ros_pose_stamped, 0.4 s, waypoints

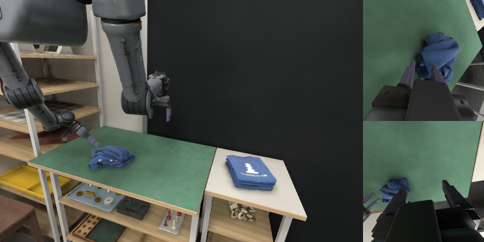R 538 -139 254, 0 0 -100, 0 -100 0, 94. L 418 195 74, 25 -65 -72, -64 -67 38, 42. Base. Camera -333 -520 571, 91 26 -33, 30 -95 7
right_pose: {position: {x: 0.5378, y: -0.1390, z: 0.2545}, orientation: {x: 1.000, y: 0.000, z: 0.000, w: 0.000}}
right_gripper: {position: 0.0940}
left_pose: {position: {x: 0.4179, y: 0.1947, z: 0.0736}, orientation: {x: 0.883, y: -0.283, z: 0.233, w: 0.293}}
left_gripper: {position: 0.0421}
base: {forward: 0.0000, left: 0.0000, turn_left: 0.000}

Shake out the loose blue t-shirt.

right_pose: {position: {x: 0.5378, y: -0.1388, z: 0.2545}, orientation: {x: 1.000, y: 0.000, z: 0.000, w: 0.000}}
left_pose: {position: {x: 0.4213, y: 0.1941, z: 0.0671}, orientation: {x: 0.897, y: -0.162, z: 0.233, w: 0.340}}
left_gripper: {position: 0.0361}
base: {forward: -0.0001, left: 0.0000, turn_left: 0.000}
